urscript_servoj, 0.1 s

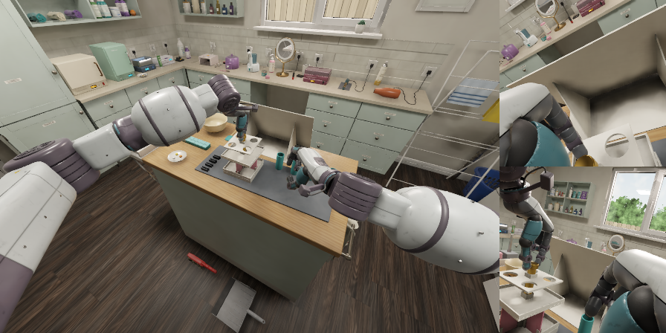R joints 48 62 -55 140 8 -61 88, 575 -131 212, 43 36 -83, 90 -8 44, 20, tips 24 30 133, 25 86 135, 9 55 93. L joints 83 32 -71 93 48 -73 48, 802 34 214, 3 -2 -100, -98 20 -3, 11, tips 21 -37 153, 23 -81 155, 9 -55 87. Torso joints 553. Base. Head 0 43. Camera 132 0 648, 73 0 -68, 0 -100 0
servoj([0.8349, 1.0747, -0.9520, 2.4405, 0.1406, -1.0716, 1.5375]) # right
rq_move(211) # right
set_thumb([0.024, 0.030, 0.133]) # right
set_index([0.025, 0.086, 0.135]) # right
set_middle([0.009, 0.055, 0.093]) # right
servoj([1.4571, 0.5515, -1.2415, 1.6292, 0.8398, -1.2751, 0.8426]) # left
rq_move(232) # left
set_thumb([0.021, -0.037, 0.153]) # left
set_index([0.023, -0.081, 0.155]) # left
set_middle([0.009, -0.055, 0.087]) # left
set_torso([0.553])
set_base([0.000, 0.000, 0.0000])
set_head([0.0025, 0.7497])

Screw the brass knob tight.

set_thumb([0.024, 0.029, 0.133]) # right
rq_move(255) # left
set_thumb([0.016, -0.049, 0.150]) # left
set_index([0.029, -0.068, 0.152]) # left
set_base([0.000, 0.000, -0.0001])
